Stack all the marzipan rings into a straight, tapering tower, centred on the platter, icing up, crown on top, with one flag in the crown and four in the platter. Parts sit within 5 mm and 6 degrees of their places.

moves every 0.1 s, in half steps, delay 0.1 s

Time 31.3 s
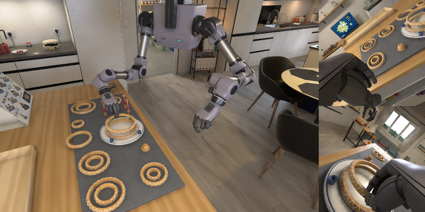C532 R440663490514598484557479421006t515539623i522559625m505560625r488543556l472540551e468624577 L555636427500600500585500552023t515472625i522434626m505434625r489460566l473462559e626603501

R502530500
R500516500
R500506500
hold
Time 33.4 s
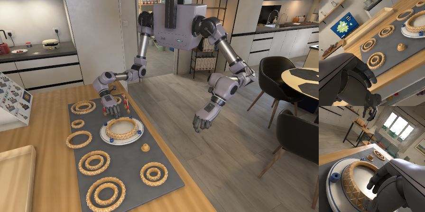C532 R441662490515597484557478421021t515529624i522565625m505566626r489540565l473538559e467624577 L555636427500600500585500552023t515472625i522434626m505434625r489460566l473462559e626603501

R410482540503514503500t500499500
R392496548505520503500
R385506550507524504500
R385510556507528506500
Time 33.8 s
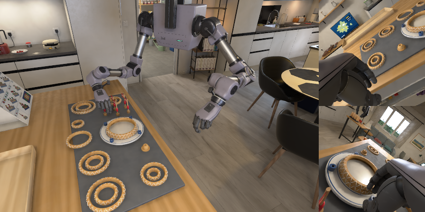C532 R421658499512598486548482414022t515528624i522566625m505566626r489540566l473538560e452622587 L555636427500600500585500552023t515472625i522434626m505434625r489460566l473462559e626603501

R392512564507530506500
R399514576509530506500
R414516590509532504500
R436518604509532504500
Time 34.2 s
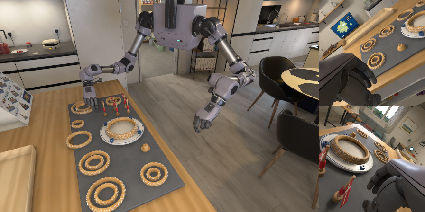C532 R399661513505599490529488405022t515528624i522566625m505566626r489540566l473538560e441618601 L555636427500600500585500552023t515472625i522434626m505434625r489460566l473462559e626603501

R449520615509530504500
R451516616509528504500
R441512613510528502500
R433508605508526502500
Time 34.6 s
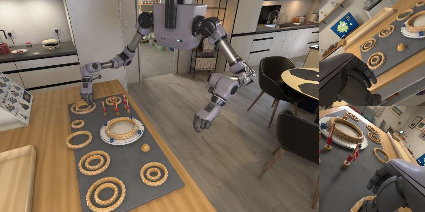C532 R387664537501600496508496400022t515528624i522566625m505566626r489540566l473538560e436611625 L555636427500600500585500552023t515472625i522434626m505434625r489460566l473462559e626603501

R433504589506522501500
R440502570506516501500
R458500545504508501500
R479500520
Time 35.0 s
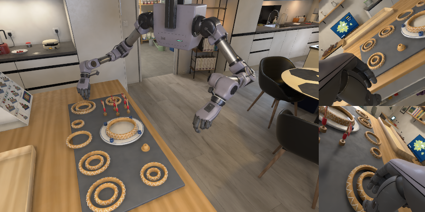C532 R374665554500600500494500400022t515528624i522566625m505566626r489540566l473538560e429602635 L555636427500600500585500552023t515472625i522434626m505434625r489460566l473462559e626603501

hold
hold
R502500500
hold
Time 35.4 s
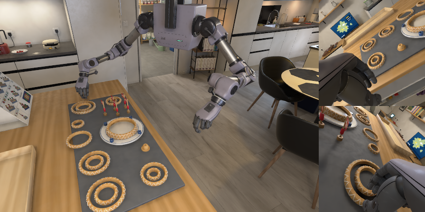C532 R373665556500600500493500400022t515528624i522566625m505566626r489540566l473538560e429601635 L555636427500600500585500552023t515472625i522434626m505434625r489460566l473462559e626603501

hold
R500516500t500501500i500498500m500498499
R501532502t500504499i500499500m500497499
R503544503t500500501i500500501m500499500
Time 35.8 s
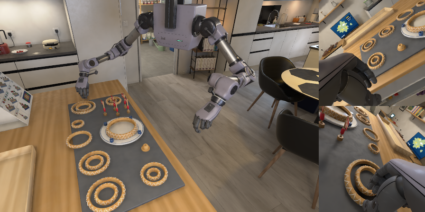C532 R373667556500600500493500400020t515529624i522565625m505564625r489540566l473538560e430603634 L555636427500600500585500552023t515472625i522434626m505434625r489460566l473462559e626603501

R501540502t500501500i500501500m500499500
R501532506t500508498i500496499m500496499r500500498l500500498
R500520508t499500500i500499500m500501500r500500501l500499500
R500510508t500498501r500500501l500500501
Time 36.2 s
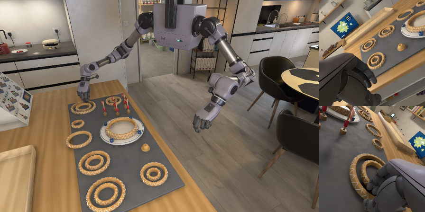C532 R373675557500600500493500400013t515534623i522563625m505562625r489540565l473538559e432606632 L555636427500600500585500552023t515472625i522434626m505434625r489460566l473462559e626603501

R501506506l500500501
hold
hold
R500502500
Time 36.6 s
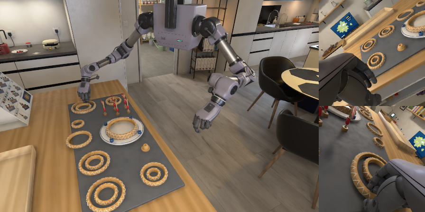C532 R373676558500600500493500400018t515530624i522564625m505564626r489540566l473537560e433606632 L555636427500600500585500552023t515472625i522434626m505434625r489460566l473462559e626603501

Rt500499500m500500501
Rt500502500i500498500m500499501
Rt500505500i500495500m500495500
Rm500494500
Rt500506500i499494500m500494500
Rt500506500i499494500m500494500
Rt500503499i499494499m500499499
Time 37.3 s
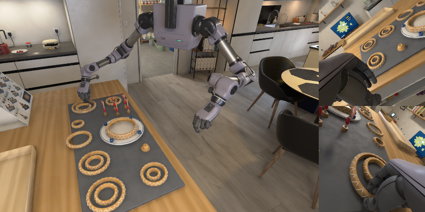C532 R373676558500600501493501400011t515533625i521558626m505559626r489540566l473537560e432606632 L555636427500600500585500552023t515472625i522434626m505434625r489460566l473462559e626603501

Rt500508497i500497499m500497498
Rt501517494i500494497m500493496r500500497l500500498
Rt502525491i499491496m500490496
Rt503526490i499489495m500489495r500500497l500500497
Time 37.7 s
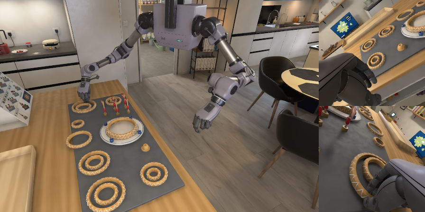C532 R373676558500600501493501400007t515534625i521556625m505557625r489540564l473537558e432606632 L555636427500600500585500552023t515472625i522434626m505434625r489460566l473462559e626603501

Rr500500497
Rr500500497l500500498
Rr500500497l500500498
Rt503524491r500501497l500500498
